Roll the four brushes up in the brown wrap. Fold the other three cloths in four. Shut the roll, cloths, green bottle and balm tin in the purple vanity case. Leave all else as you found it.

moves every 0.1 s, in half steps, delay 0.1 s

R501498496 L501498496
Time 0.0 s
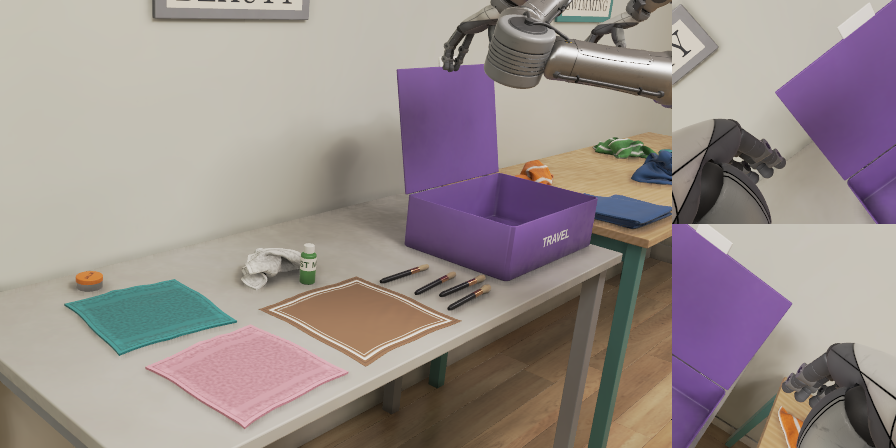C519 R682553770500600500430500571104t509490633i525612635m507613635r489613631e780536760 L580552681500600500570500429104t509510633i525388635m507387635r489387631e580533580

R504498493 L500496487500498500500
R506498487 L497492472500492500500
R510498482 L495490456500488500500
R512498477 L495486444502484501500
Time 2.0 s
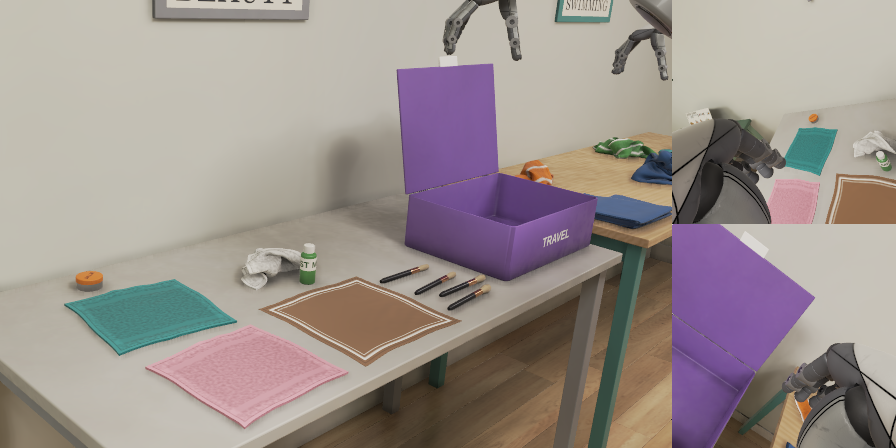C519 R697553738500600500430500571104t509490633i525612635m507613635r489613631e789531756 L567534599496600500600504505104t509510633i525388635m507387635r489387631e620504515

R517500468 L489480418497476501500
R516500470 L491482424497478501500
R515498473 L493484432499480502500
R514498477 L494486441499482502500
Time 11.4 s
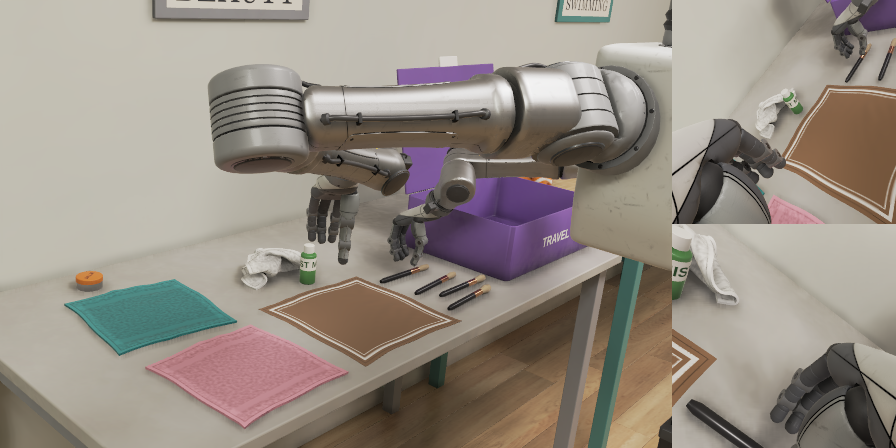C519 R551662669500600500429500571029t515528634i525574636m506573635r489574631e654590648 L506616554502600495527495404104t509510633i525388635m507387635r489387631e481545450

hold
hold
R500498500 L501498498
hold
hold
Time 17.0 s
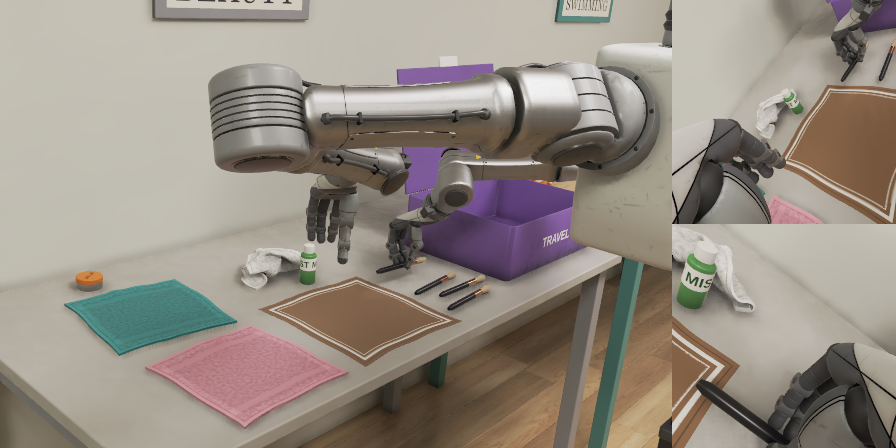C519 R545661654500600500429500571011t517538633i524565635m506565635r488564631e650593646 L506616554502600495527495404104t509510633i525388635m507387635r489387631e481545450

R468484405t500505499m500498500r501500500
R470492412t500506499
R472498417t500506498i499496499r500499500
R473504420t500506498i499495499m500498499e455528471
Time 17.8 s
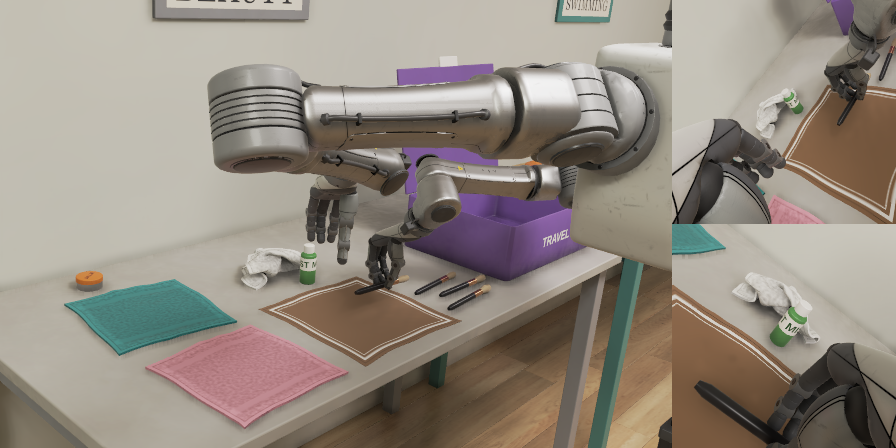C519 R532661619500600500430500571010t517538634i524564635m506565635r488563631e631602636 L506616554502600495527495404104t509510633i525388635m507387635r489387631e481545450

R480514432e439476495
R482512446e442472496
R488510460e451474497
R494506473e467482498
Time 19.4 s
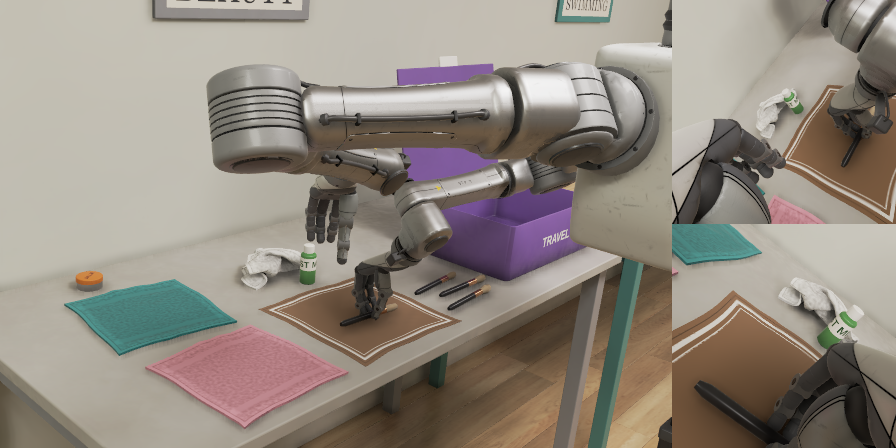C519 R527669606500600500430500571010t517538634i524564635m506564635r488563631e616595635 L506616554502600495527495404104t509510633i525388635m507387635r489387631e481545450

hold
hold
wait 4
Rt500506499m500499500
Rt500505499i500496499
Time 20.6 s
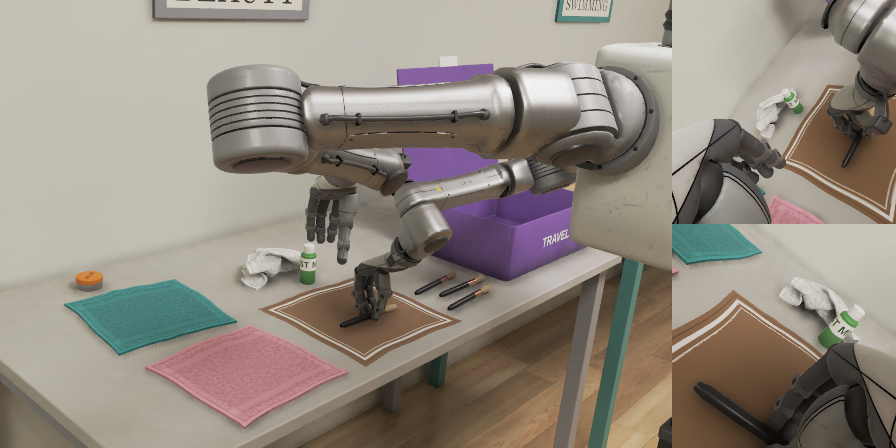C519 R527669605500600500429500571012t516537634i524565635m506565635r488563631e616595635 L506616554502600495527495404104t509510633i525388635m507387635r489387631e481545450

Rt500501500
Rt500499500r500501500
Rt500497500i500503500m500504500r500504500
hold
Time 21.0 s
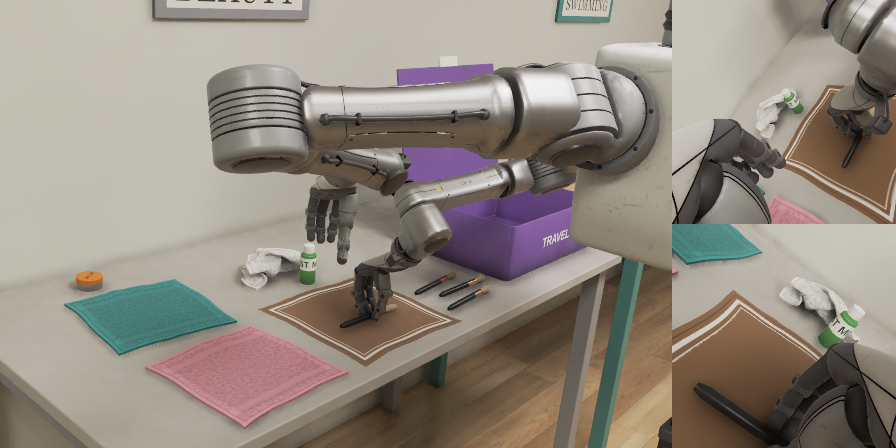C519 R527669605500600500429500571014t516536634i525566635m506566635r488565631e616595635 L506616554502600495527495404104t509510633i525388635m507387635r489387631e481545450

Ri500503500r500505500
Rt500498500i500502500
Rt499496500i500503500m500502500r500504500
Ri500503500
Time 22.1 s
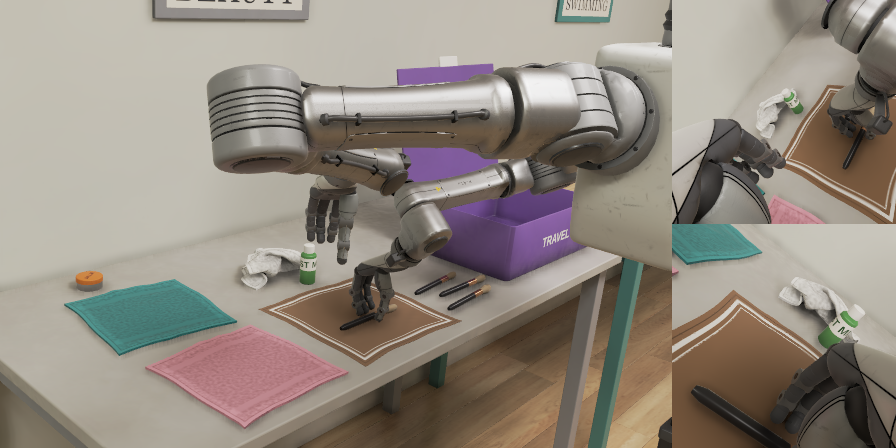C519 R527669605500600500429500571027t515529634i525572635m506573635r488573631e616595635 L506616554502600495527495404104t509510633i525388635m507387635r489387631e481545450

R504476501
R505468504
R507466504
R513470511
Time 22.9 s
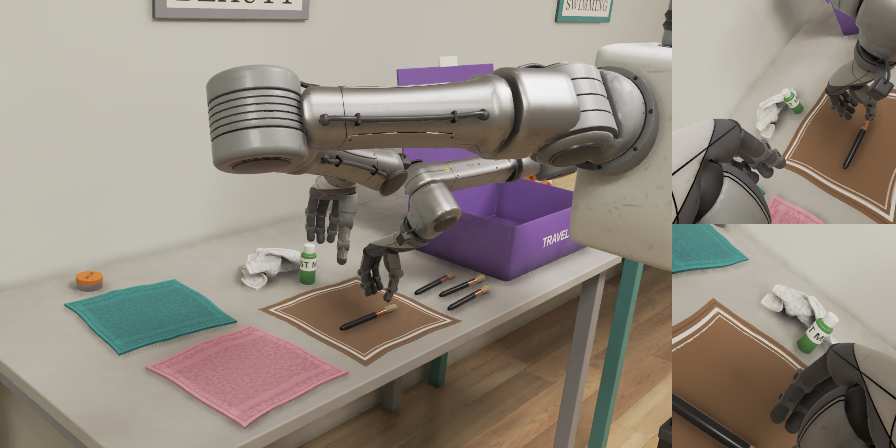C519 R533659614500600500428500570027t515529634i525572635m506573635r488573631e624587643 L506616554502600495527495404104t509510633i525388635m507387635r489387631e481545450

R564486580500496500500e581472543
R566488582500494500500
R563492579500494500500
R561500577500496500500
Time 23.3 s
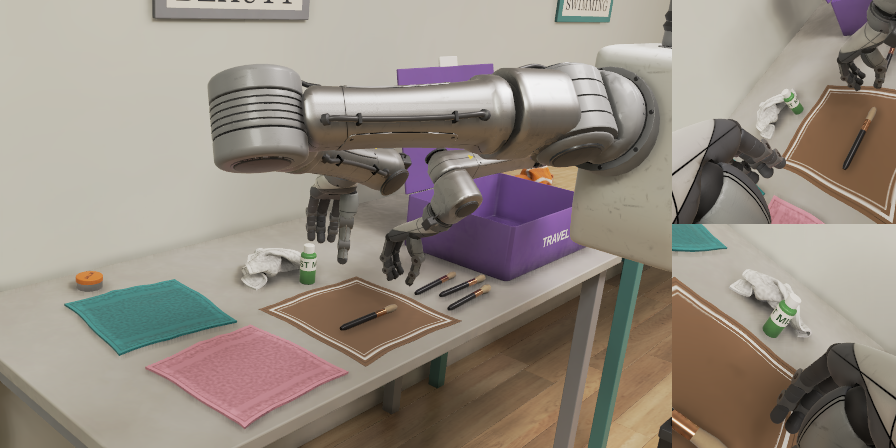C519 R548657633500600500426500567027t515529634i525572635m506573635r488573631e641580651 L506616554502600495527495404104t509510633i525388635m507387635r489387631e481545450

R563504577500496500500
R564508580500494500500
R566512580500494500500
R561518572500496500500
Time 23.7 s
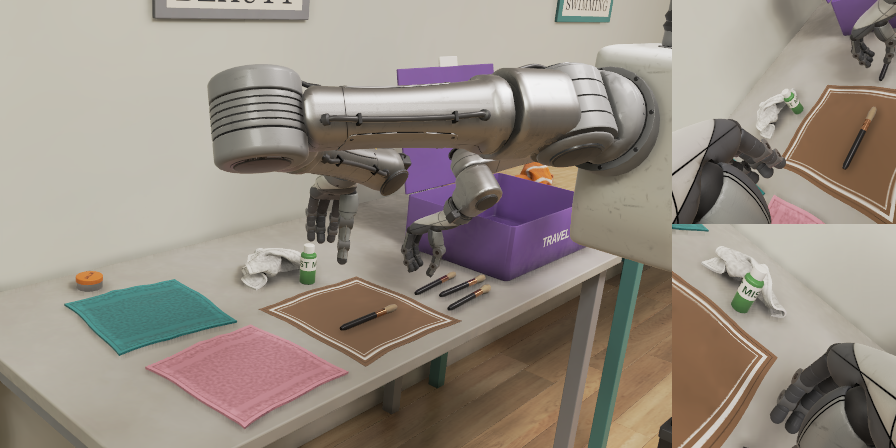C519 R562660649500600500423500564027t515529634i525572635m506573635r488573631e657573655 L506616554502600495527495404104t509510633i525388635m507387635r489387631e481545450

R552520561500496500500
R533518540
R518518521
R506520506
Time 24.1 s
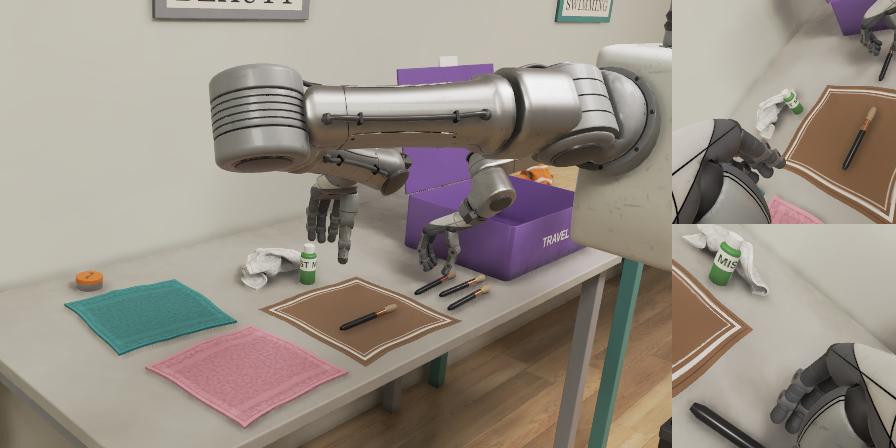C519 R568663657500600500422500563027t515529634i525572635m506573635r488573631e663571655 L506616554502600495527495404104t509510633i525388635m507387635r489387631e481545450

R502522501
R501522498
R501522498
R503518499
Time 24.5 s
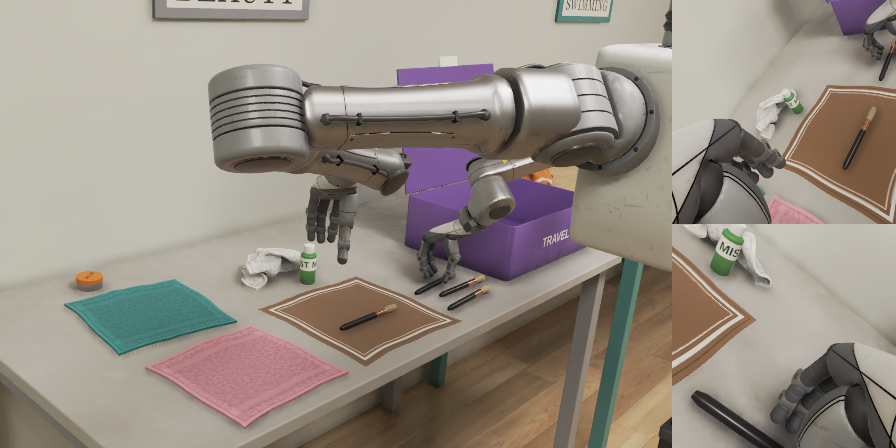C519 R568668657500600500422500563027t515529634i525572635m506573635r488573631e663574655 L506616554502600495527495404104t509510633i525388635m507387635r489387631e481545450

R503514499
hold
hold
hold
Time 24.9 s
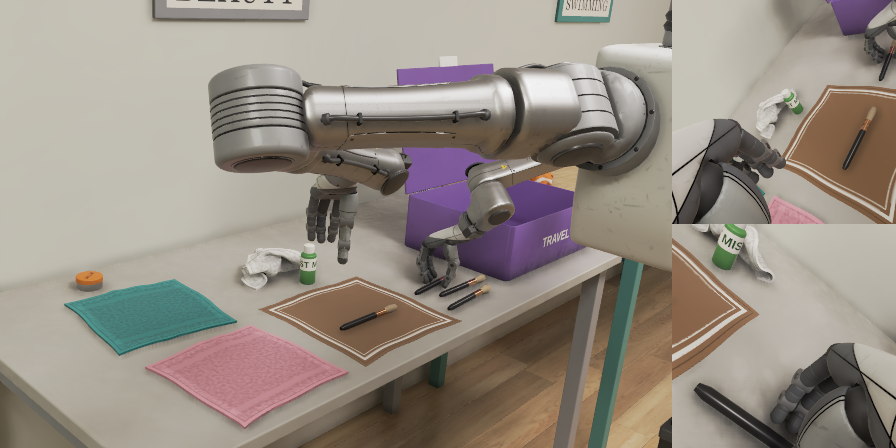C519 R568670657500600500422500563027t515529634i525572635m506573635r488573631e662575654 L506616554502600495527495404104t509510633i525388635m507387635r489387631e481545450

Rr500499500
Rt500504500i500498500m500499500
Rt500508498i500496499m500498499
R501500498t500507498
Rt500505499i500497499m500497499r500498500
Rt499502500m500498500
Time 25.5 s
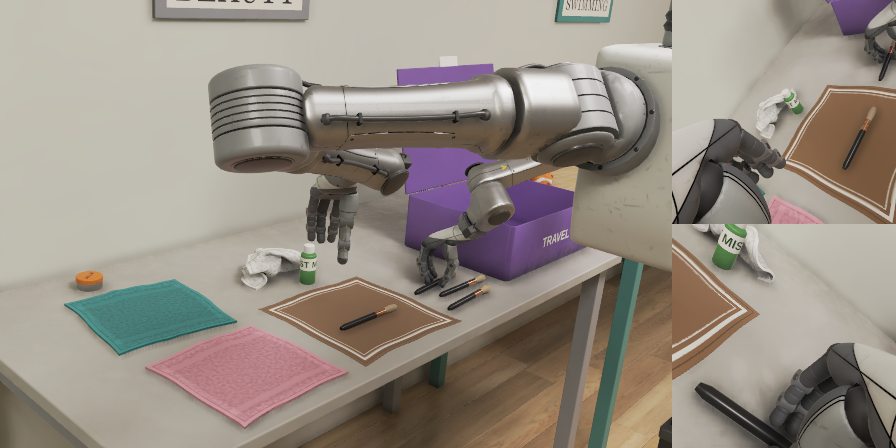C519 R568671657500600500422500563017t516536632i525568634m506571634r488572631e662575654 L506616554502600495527495404104t509510633i525388635m507387635r489387631e481545450

R503498499t499495502i500501501m500499501
Rt499496501i500502501m500501501
Rt500502500i500499500m500499500
Rt500506499i500497500
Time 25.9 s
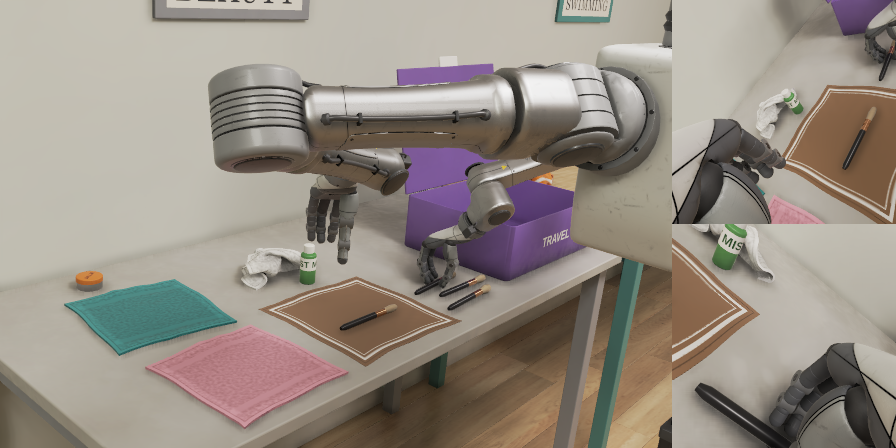C519 R568671657500600500422500563019t516534633i525569635m506570635r488570631e662575654 L506616554502600495527495404104t509510633i525388635m507387635r489387631e481545450

Rt500506499r500497500
Rt500504499i500497500m500498500
Rt500503499r500494500
Rt500503499i500497499m500498500
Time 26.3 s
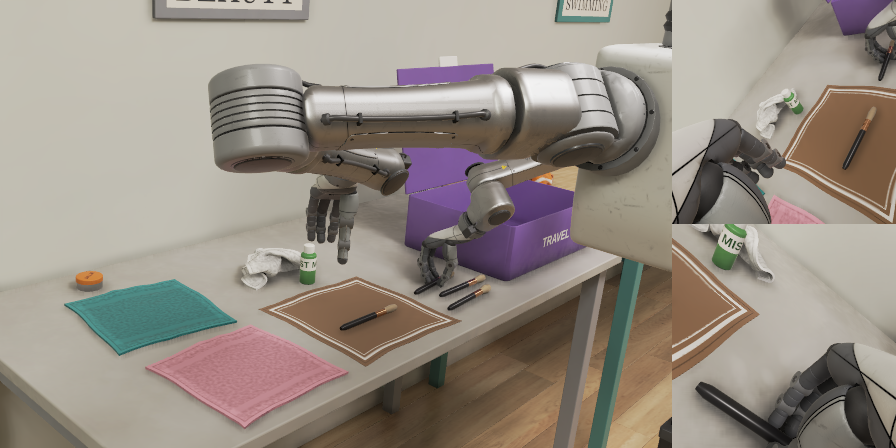C519 R568670657500600500422500563012t517539633i525567635m506568635r488567631e662575654 L506616554502600495527495404104t509510633i525388635m507387635r489387631e481545450

Rt500503500
Rt500503500i499497499
Rt500504499
Rt500505499i499497500m500498500
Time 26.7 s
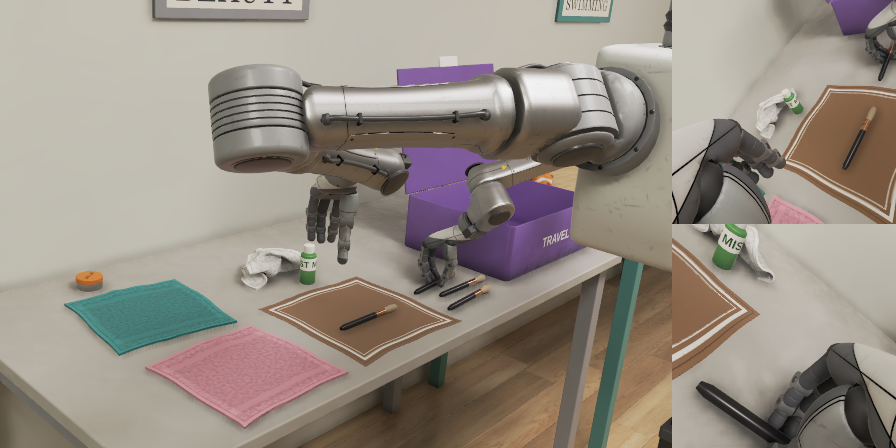C519 R568671657500600500422500563012t517539633i524566635m506567635r488565632e662575654 L506616554502600495527495404104t509510633i525388635m507387635r489387631e481545450

Rt500505499
Rt500505499
Rt500506499i500496499
Rt500506498m500498500
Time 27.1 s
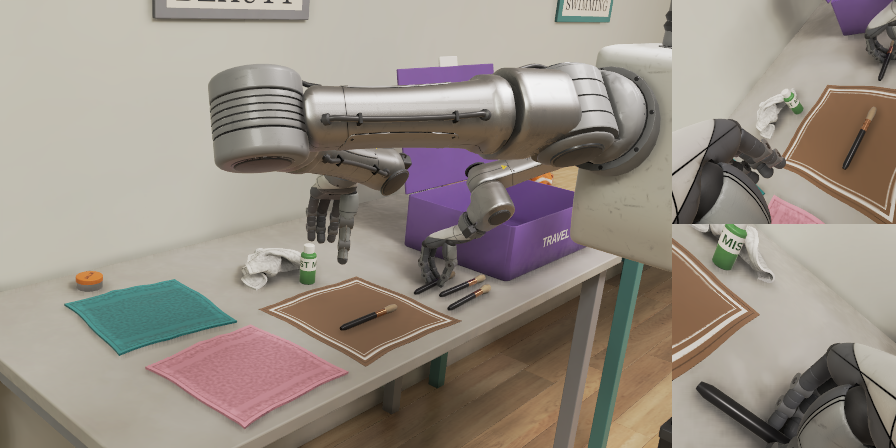C519 R568670657500600500422500563011t517539634i524565635m506566635r488565632e662575654 L506616554502600495527495404104t509510633i525388635m507387635r489387631e481545450

Rt500507498
Rt500507498i500496499
hold
R501498498
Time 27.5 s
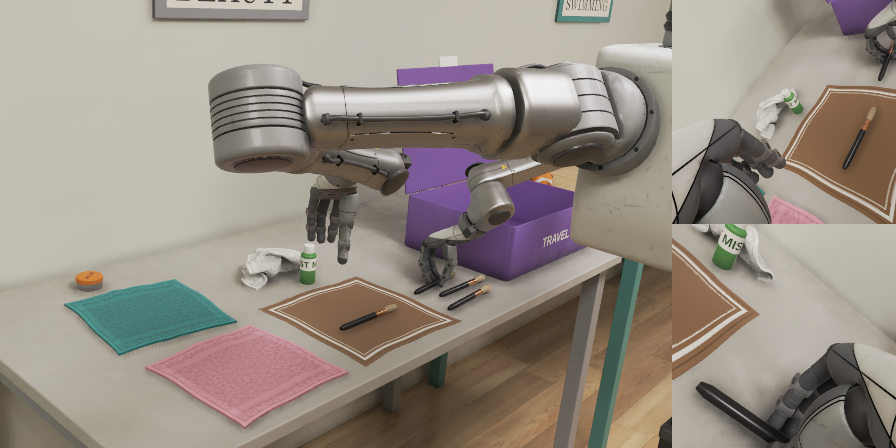C519 R568670657500600500422500563010t517539634i525565635m506565635r488565632e662575654 L506616554502600495527495404104t509510633i525388635m507387635r489387631e481545450

R501494498
R503490499
R503484499
R501482498
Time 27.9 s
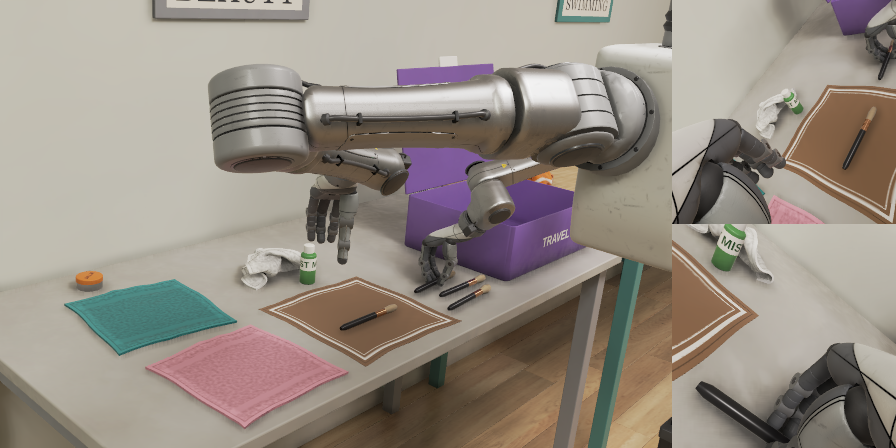C519 R568669657500600500422500563010t517539634i525565635m506566636r488565632e663574654 L506616554502600495527495404104t509510633i525388635m507387635r489387631e481545450

R501480498
R499480496
R495478490501502503500
R484476472503504505500
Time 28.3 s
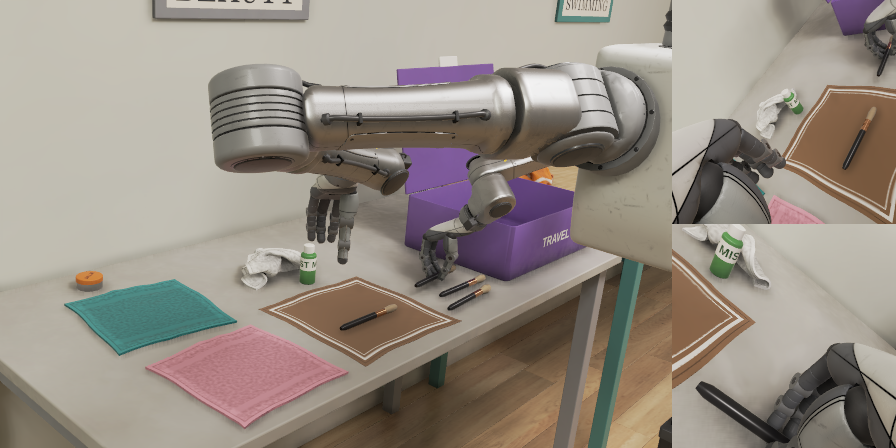C519 R567665656499600501422499563010t517539634i525565635m506566636r488565632e663573655 L506616554502600495527495404104t509510633i525388635m507387635r489387631e481545450

R471474448506508506500
R459472426511510510500
R451472412512512514500
R451478417510510514500e432526488
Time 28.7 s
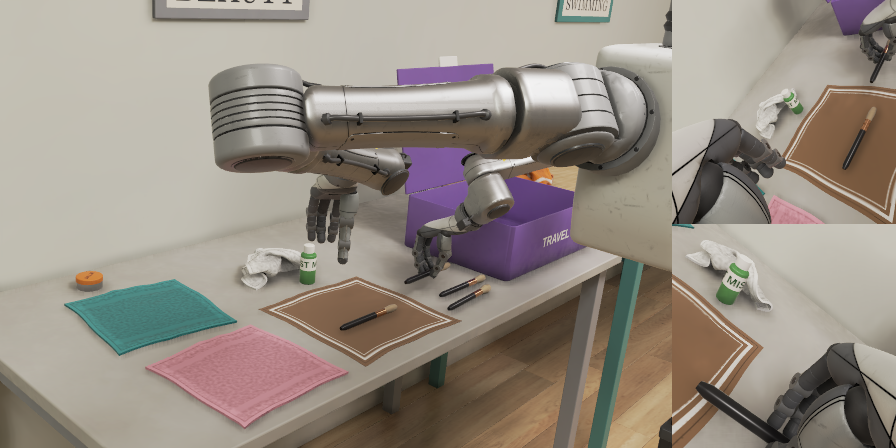C519 R559660643492599507427490568010t517539634i525565635m506566636r488565632e657580653 L506616554502600495527495404104t509510633i525388635m507387635r489387631e481545450

R459486432508506509500e387450510
R472494451506502506500e347382518
R481494467507502504500e341370503
R483494467507504504500e359404481
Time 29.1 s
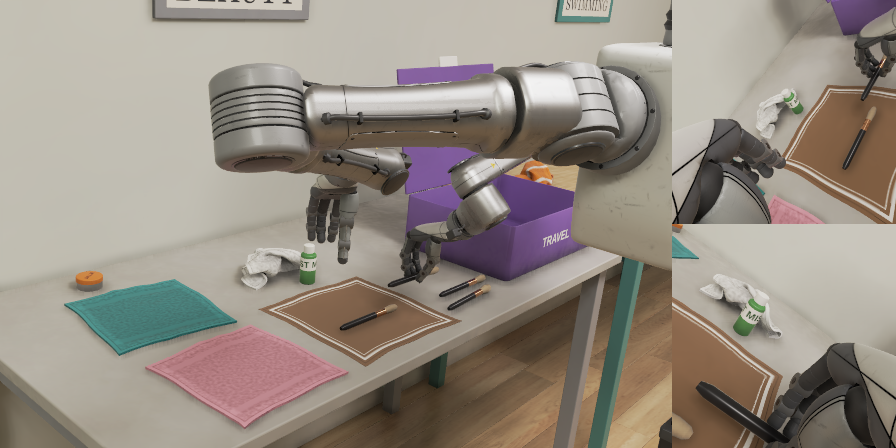C519 R551658632486598513430481569010t517539634i525565635m506566636r488565632e631563654 L506616554502600495527495404104t509510633i525388635m507387635r489387631e481545450

R471496446509502505500e347432452
R459502426510500508500e341462427
R449506412513500511500t500508498i499495499m500497499e354494413
R444512408513502511500e380524409
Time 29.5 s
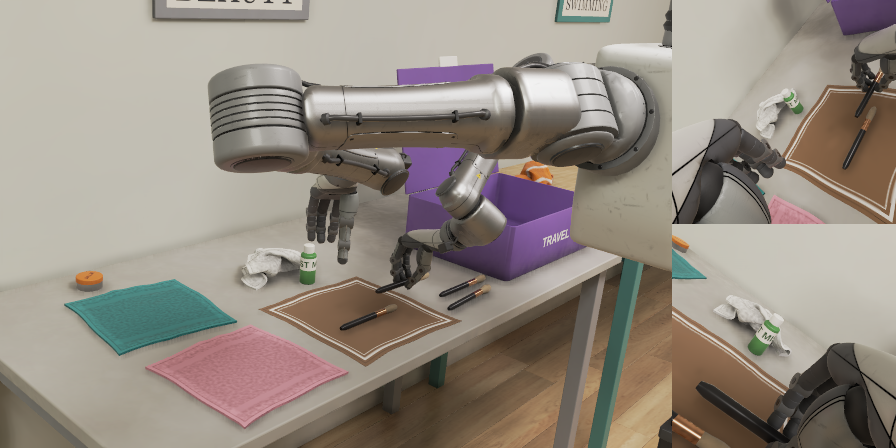C519 R542658618479596520433471568010t517539634i525565635m506566636r488565632e601554642 L506616554502600495527495404104t509510633i525388635m507387635r489387631e481545450

R448516414511500510500e406536413
R457516425510500509500e427532421
R472514449508500507500e452526442
R486514470505500504500e473522462
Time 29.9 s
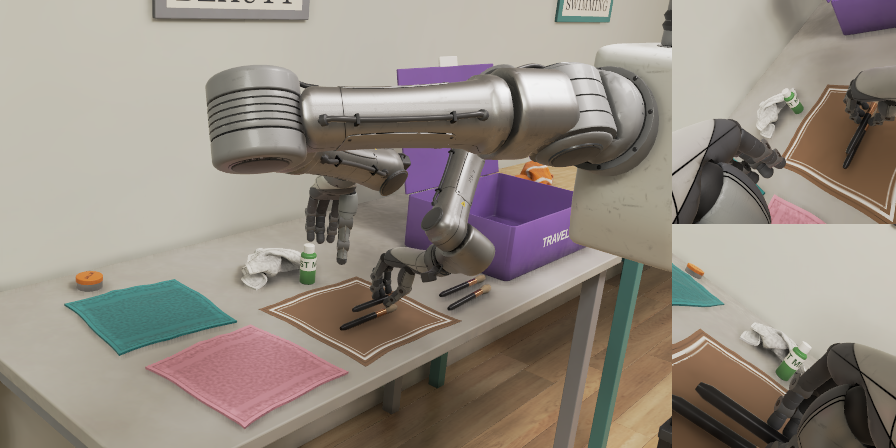C519 R532661603473592527435462566010t517539634i525565636m506565636r488564632e584561626 L506616554502600495527495404104t509510633i525388635m507387635r489387631e481545450

R495516488e486514479
R501518496e490510484
R503518499e494510487
R502518501e495510490
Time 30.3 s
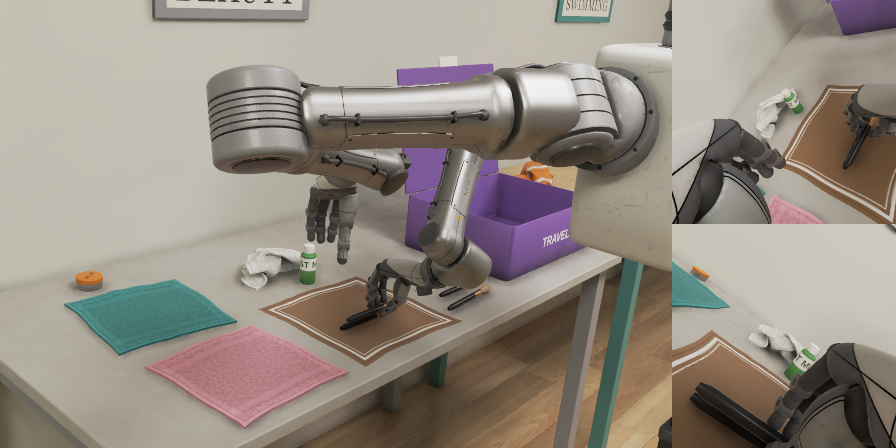C519 R531665601473592528435461565010t517539634i525565636m506565636r488564632e582563622 L506616554502600495527495404104t509510633i525388635m507387635r489387631e481545450

R504514501t500508497e496508492
R504510499e496506492
R503504499
hold
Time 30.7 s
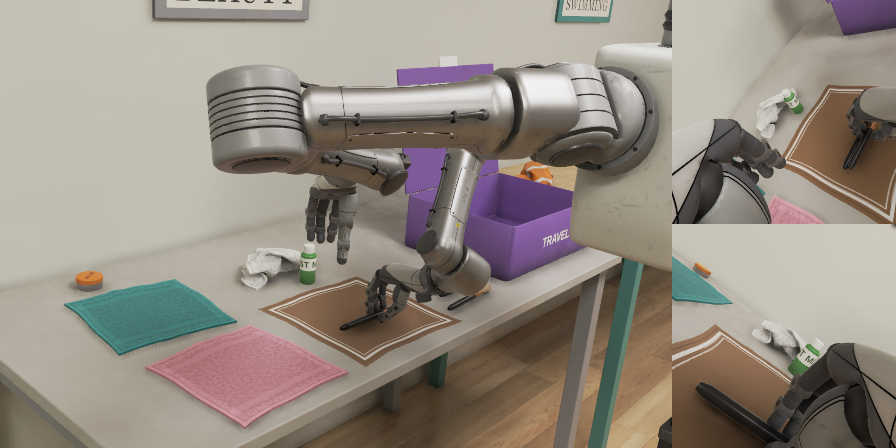C519 R531668601473592528435461565010t517539634i525565636m506565636r488564632e581564621 L506616554502600495527495404104t509510633i525388635m507387635r489387631e481545450

hold
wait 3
Rt500508497r500501500
Rt500508497
Rt500504499i500497499m500498499r501500500
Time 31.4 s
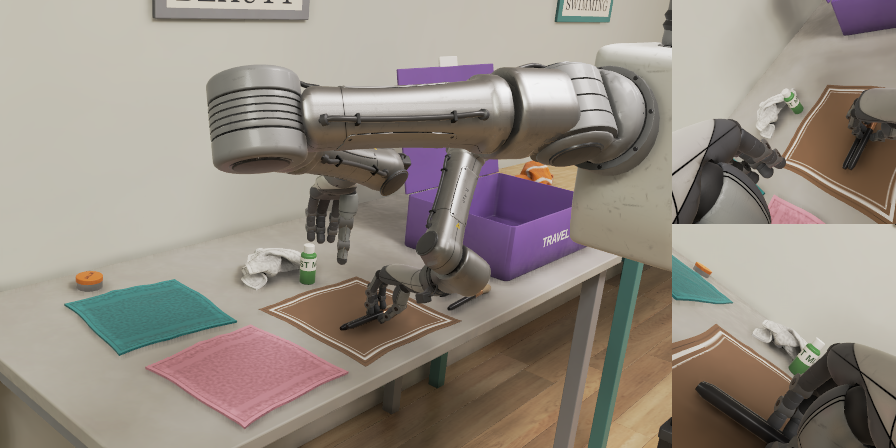C519 R531668601473592528435461565010t517539633i525565636m506565636r488565632e581564621 L506616554502600495527495404104t509510633i525388635m507387635r489387631e481545450

Rt500501500i500499500m500499500r500499500
Rt500499500i500501500m500501500r499500500
Rt500499500i500502500m500502500r499501500
Rt500501500i500501500m500501500
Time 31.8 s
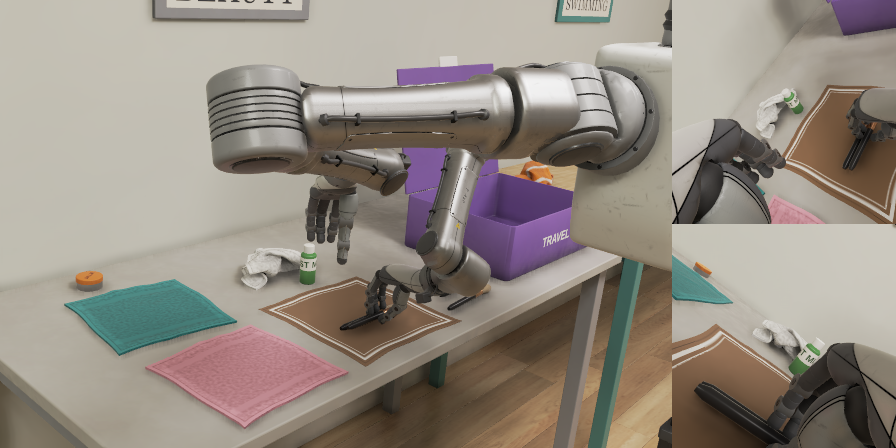C519 R531668601473592528435461565013t516537634i525566636m506567636r488565632e581564621 L506616554502600495527495404104t509510633i525388635m507387635r489387631e481545450

Rt500501500
Rt499497500i500503500m500503500r501504500
Rt499495501m500502500
hold
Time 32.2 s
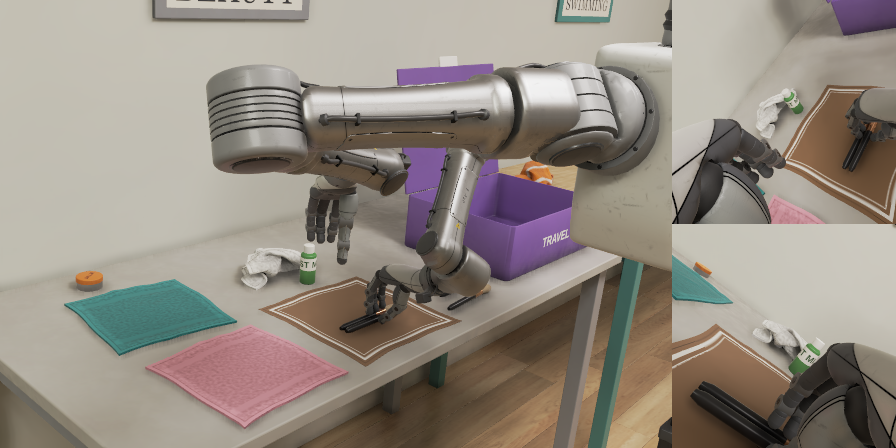C519 R531668601473592528435461565017t516535634i525568636m506569636r489569632e581564621 L506616554502600495527495404104t509510633i525388635m507387635r489387631e481545450

hold
Rt500497500i500501500m500502500r500502500
Ri500501500
hold
hold
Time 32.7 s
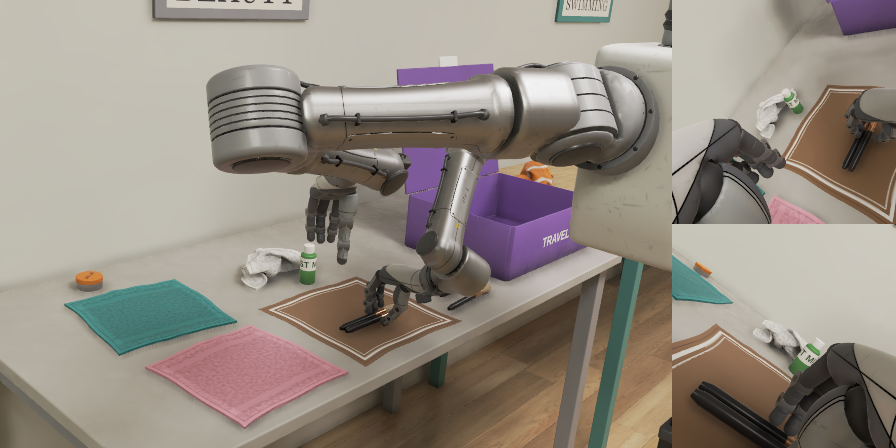C519 R531668601473592528435461565025t515530634i525572636m506571636r489572632e581564621 L506616554502600495527495404104t509510633i525388635m507387635r489387631e481545450

Rt500499500i500502500m500501500r500501500
Rt500499500
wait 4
R504488499
R507476498
R509468499
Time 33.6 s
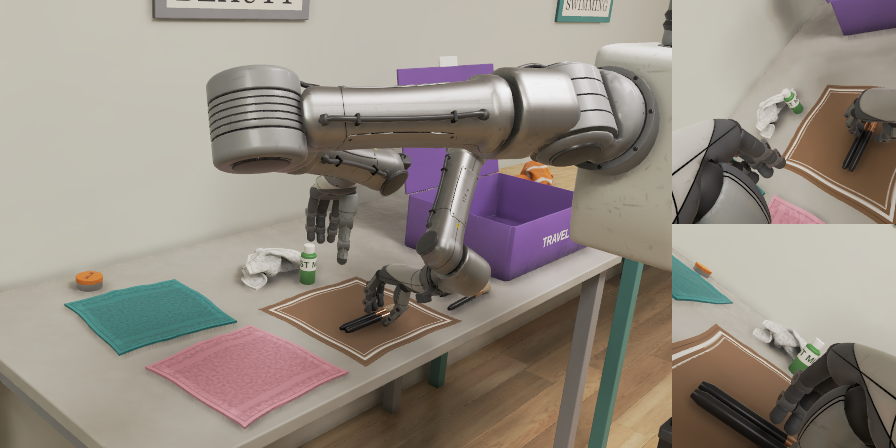C519 R531667601473592528435461565026t515530634i525572636m506572636r489572632e581563621 L506616554502600495527495404104t509510633i525388635m507387635r489387631e481545450

R508468501
R512472508498500499500
R519478519497500497500
R534480538494500494500
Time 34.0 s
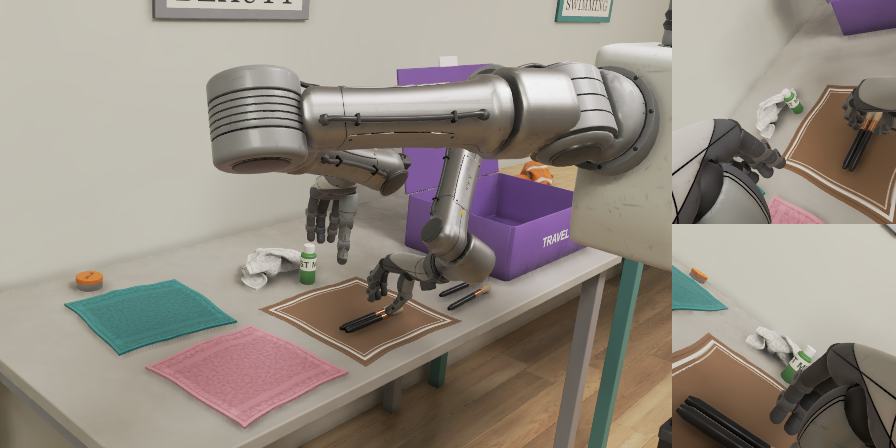C519 R533661602473592527435462566026t515530634i525572636m506572636r489572632e582557625 L506616553502600495527495404104t509510633i525388635m507387635r489387631e481545450

R549482556492500491500
R562484568489500490500
R567486579487498487500
R569488579487498487500
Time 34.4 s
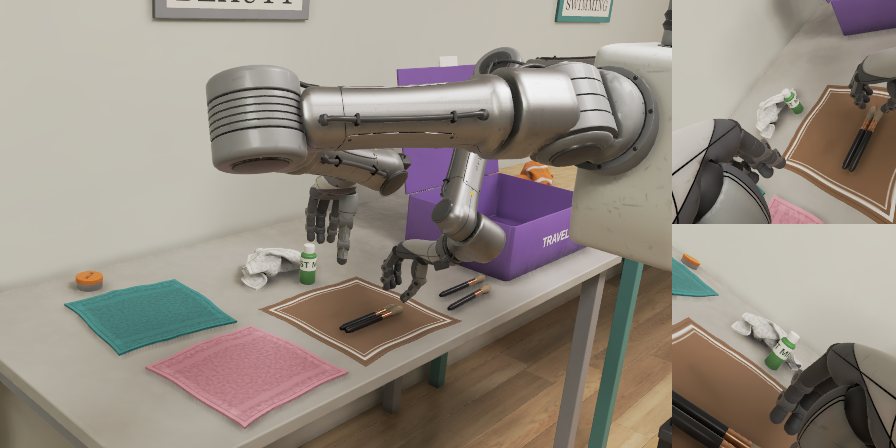C519 R544658614479596521433471568026t515530634i525572636m506572636r489572632e592547637 L506616554502600495527495404104t509510633i525388635m507387635r489387631e481545450

R568492575487500487500
R567498572489500488500
R569502573489500488500
R572504576489500488500e598482553
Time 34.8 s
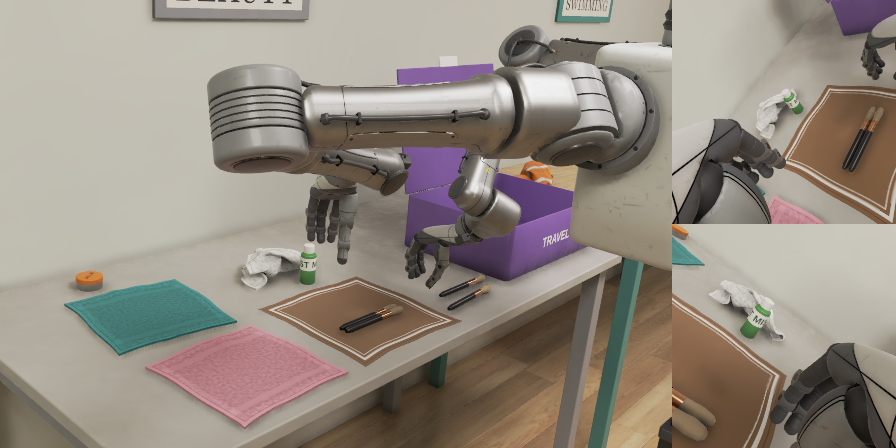C519 R560657631489599511430484569026t515530634i525572636m506572636r489572632e607538647 L506616554502600495527495404104t509510633i525388635m507387635r489387631e481545450

R573508579489500488500e624500557
R574512577490500491500e634510552
R571514573490498491500e624514538
R561514564492498493500e607516526
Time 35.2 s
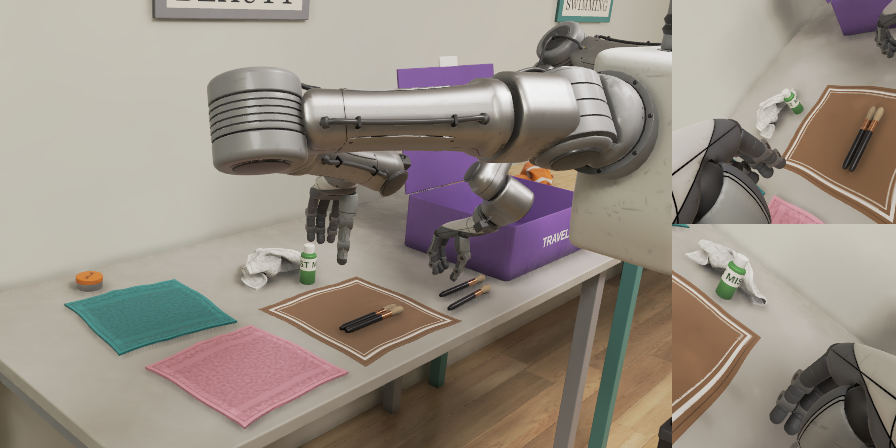C519 R574659645496600505429494570026t515530634i525572636m506572636r489572632e634538658 L506616554502600495527495404104t509510633i525388635m507387635r489387631e481545450

R549518550494500494500e583522516
R530514531e552520508
R516516516498500499500e524518504
R507518504498500499500e506520500
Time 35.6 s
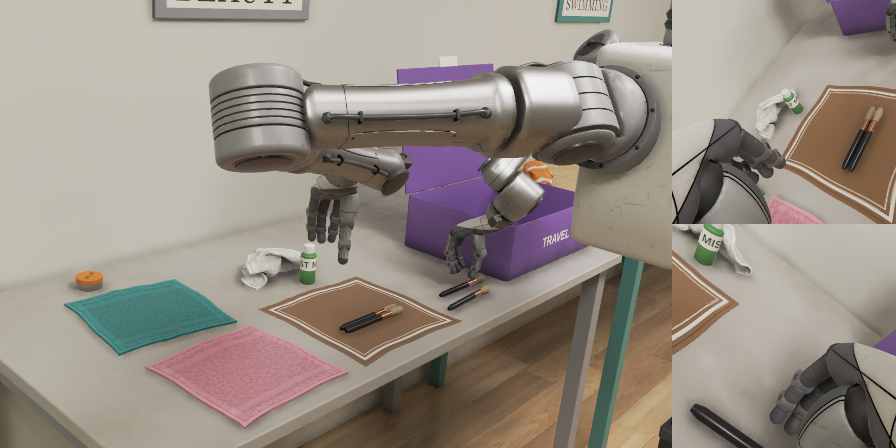C519 R583663654500600501428499570026t515530634i525572636m506572636r489572632e647542660 L506616554502600495527495404104t509510633i525388635m507387635r489387631e481545450

R502520501 L501498498
R501524496
R501522498
R502518501
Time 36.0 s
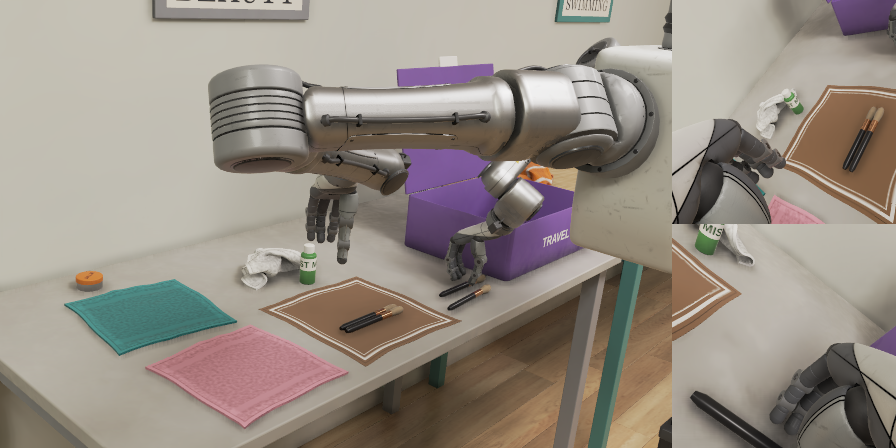C519 R583668655500600500428500570026t515530634i525572636m506572636r489572632e647547660 L506616554502600495527495404104t509510633i525388635m507387635r489387631e481545450

R503514499
hold
R501502498
hold
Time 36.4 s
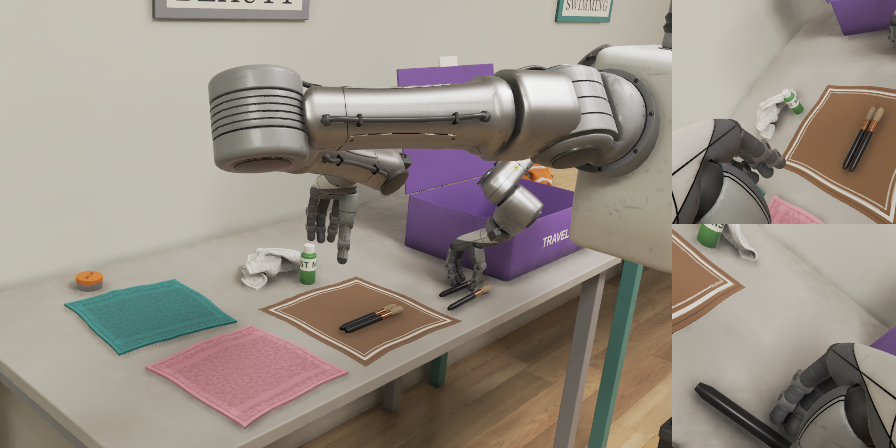C519 R583670655500600500428500570026t515530634i525572636m506571636r489572632e646548659 L506616554502600495527495404104t509510633i525388635m507387635r489387631e481545450

hold
Rt500501500i500498500m500499500r500499500
hold
Rt500503499r500497500
Rt501507498i500496499m500498499
Rt501511498i499495499m500497499
Rt501508498
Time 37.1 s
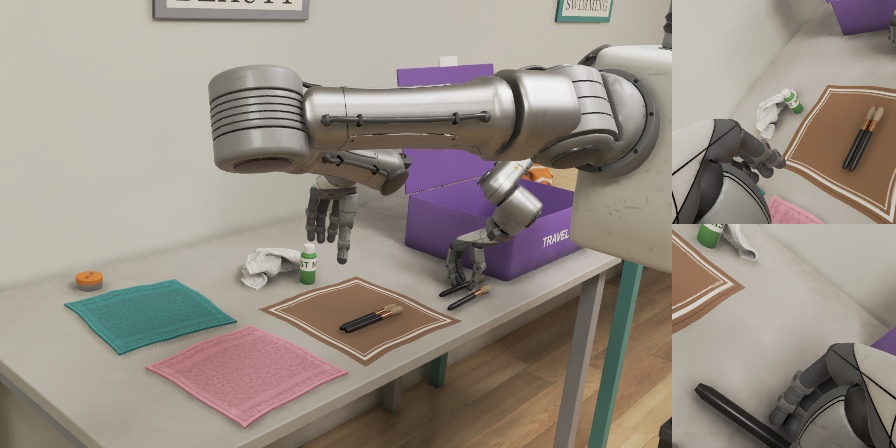C519 R583670655500600500428500570017t516536633i525568635m506569635r489569632e646548659 L506616554502600495527495404104t509510633i525388635m507387635r489387631e481545450

Rt500505499i500497499
Rt499502500m500499500r500495500
Rt499502500i500497499m500499500
Rt499502500r500495500
